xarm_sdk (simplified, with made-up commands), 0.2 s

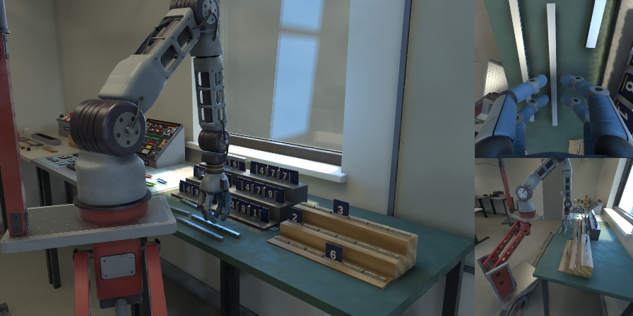R 472 -309 41, 0 0 -100, 43 -90 0, 20, tips 18 -18 147, 18 18 147, -18 18 147, -18 -17 146. Base. Camera -746 -1 516, 93 -29 -22, -30 -95 0
arm.set_servo_cartesian([472.3, -309.0, 41.3, -179.8, -0.1, 25.7])
arm.set_gripper_position(134)
arm.move_thumb(18.5, -17.8, 146.8)
arm.move_index(18.4, 18.0, 146.9)
arm.move_middle(-18.4, 17.9, 146.5)
arm.move_ring(-18.4, -17.4, 146.2)
base.move(0.0, 0.0, 0.0)

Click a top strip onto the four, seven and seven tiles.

arm.set_servo_cartesian([474.0, -307.6, 34.3, -179.8, -0.1, 25.6])
arm.set_gripper_position(136)
arm.move_thumb(18.5, -17.9, 146.8)
arm.move_index(18.4, 18.5, 146.9)
arm.move_middle(-18.4, 17.4, 146.5)
arm.move_ring(-18.4, -17.4, 147.0)
